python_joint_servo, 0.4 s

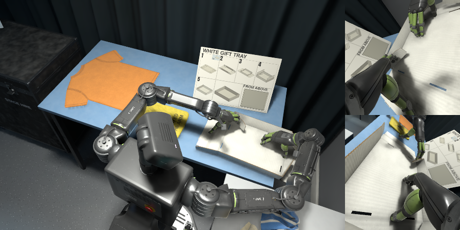R joints 76 61 -63 63 115 -91 -75, 502 -404 815, 1 3 -100, 20 98 3, 96, tips 15 -12 122, 21 106 124, 4 107 125, -12 107 122, -28 105 102. L joints 96 3 -91 86 -112 65 -129, 490 -147 829, 1 1 -100, -80 61 0, 96, tips 16 36 106, 21 -130 107, 4 -131 108, -13 -131 104, -31 -125 83. Torso joints 231. Base. Camera -324 -269 1892, 56 29 -78, 48 -88 1
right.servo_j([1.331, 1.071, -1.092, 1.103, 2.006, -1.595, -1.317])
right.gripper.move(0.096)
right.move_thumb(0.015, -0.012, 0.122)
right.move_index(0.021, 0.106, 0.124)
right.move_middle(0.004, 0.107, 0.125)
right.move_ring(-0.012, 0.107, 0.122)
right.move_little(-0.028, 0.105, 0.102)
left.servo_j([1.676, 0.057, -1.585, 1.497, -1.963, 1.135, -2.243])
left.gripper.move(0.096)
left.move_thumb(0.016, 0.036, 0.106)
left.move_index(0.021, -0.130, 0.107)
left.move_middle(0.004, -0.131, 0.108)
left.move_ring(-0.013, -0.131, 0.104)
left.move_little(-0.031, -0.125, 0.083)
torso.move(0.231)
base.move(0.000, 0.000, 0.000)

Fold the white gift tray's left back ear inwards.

right.servo_j([1.326, 1.066, -1.102, 1.104, 1.992, -1.590, -1.313])
right.gripper.move(0.088)
right.move_thumb(0.015, -0.007, 0.123)
right.move_index(0.021, 0.106, 0.125)
right.move_middle(0.003, 0.101, 0.127)
right.move_ring(-0.012, 0.107, 0.121)
left.servo_j([1.676, 0.075, -1.584, 1.515, -1.959, 1.133, -2.253])
left.move_thumb(0.015, 0.024, 0.116)
left.move_index(0.021, -0.118, 0.117)
left.move_middle(0.004, -0.119, 0.118)
left.move_ring(-0.013, -0.119, 0.114)
left.move_little(-0.028, -0.116, 0.093)
